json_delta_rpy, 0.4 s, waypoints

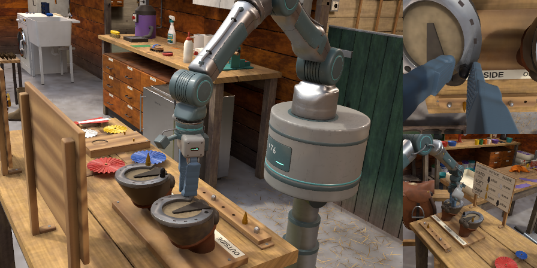R 624 294 139, 0 0 -100, -16 -99 0, 22. Base. Camera 1004 1180 622, -40 -85 -34, -91 40 5

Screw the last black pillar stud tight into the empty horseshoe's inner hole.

{"arm": {"position": {"x": 0.3, "y": 2.0, "z": -0.4}, "rotation": {"roll": -0.3, "pitch": -0.2, "yaw": 3.2}, "grip": 0.08}, "base": {"forward": 0.1, "left": 0.0, "turn_left": 0.0}}
